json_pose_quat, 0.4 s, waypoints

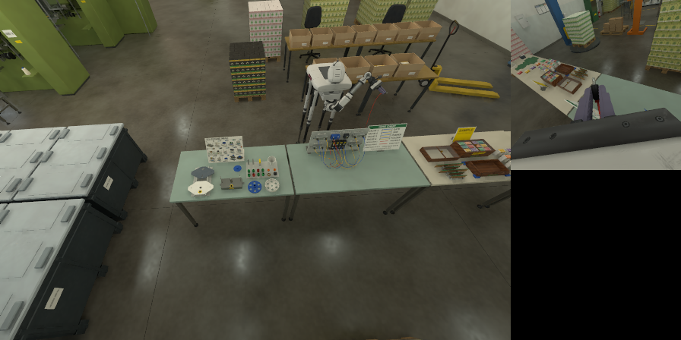R 627 305 676, 72 57 -38, 62 -79 -1, 13. Base. Camera 2221 -1008 1783, -59 1 -81, 8 100 -4
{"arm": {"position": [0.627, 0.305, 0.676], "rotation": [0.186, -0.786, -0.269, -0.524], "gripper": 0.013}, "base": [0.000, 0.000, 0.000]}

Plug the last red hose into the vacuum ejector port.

{"arm": {"gripper": 0.000}}
